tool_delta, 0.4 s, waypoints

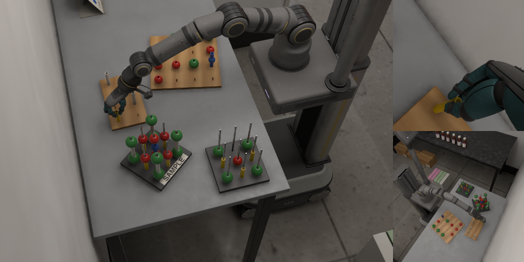R -253 1423 983, 0 100 0, -91 0 -43, 5, tips 13 31 105, 18 48 105, 3 50 105. Base. Camera 1484, 1 84 54, 100 -1 0

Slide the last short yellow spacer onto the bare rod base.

R500500456500500502495t501511497i500494497m500496498 B500500500
